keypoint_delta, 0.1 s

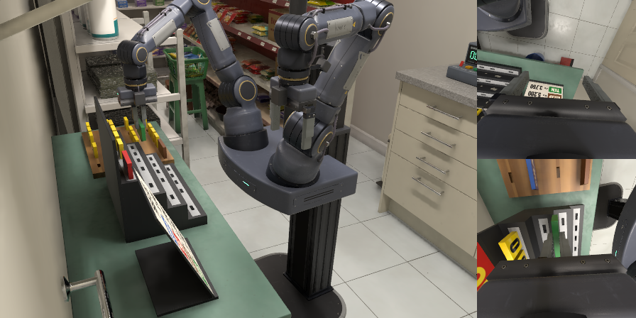R -307 521 1281, 0 100 0, 92 0 40, 11. L 117 393 911, 0 100 0, 49 0 -87, 110. Base. Camera 724, 0 45 89, 100 0 0

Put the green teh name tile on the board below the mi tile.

R515499447510499503490499495 L500500500 B500500500
